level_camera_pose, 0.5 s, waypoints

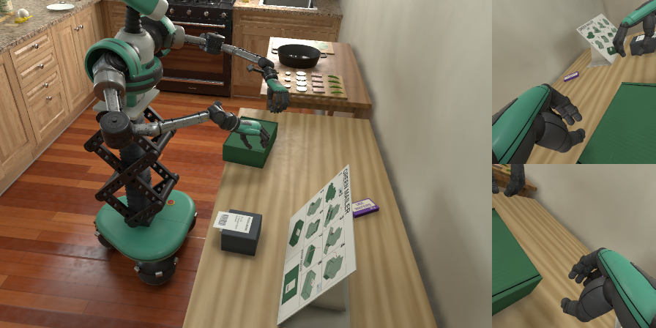R 78 782 1255, 29 95 13, 92 -31 22, 33, tips 15 23 124, 21 71 125, 4 71 125, -13 72 122, -27 74 109. L 163 771 1529, -3 91 -40, -55 32 77, 12, tips 15 -31 125, 21 -58 126, 4 -59 125, -13 -58 122, -28 -69 110. Base. Camera 935, 3 57 82, 100 -5 0
R519695564529595513592469522033t500500500i500500500m500500500r500500500l500500500 L541693632497591460445532577012t500500500i500500500m500500500r500500500l500500500 B500500500

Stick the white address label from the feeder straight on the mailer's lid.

R511696534546588510588453511033 L532691635508594467476534591000t500489500i500508500m500508500r500507499l500512500
